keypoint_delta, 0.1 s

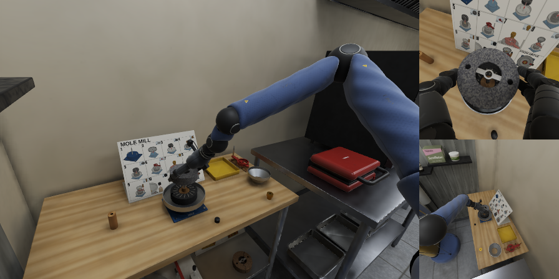R -85 474 739, -48 76 44, 67 0 74, 117, tips 0 -72 177, 15 68 179, -15 67 178. Base. Camera 666, 2 39 92, 100 -5 0

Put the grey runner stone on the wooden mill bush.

R500522500509500512490500490t500526501i500479501m500478501 B500500500
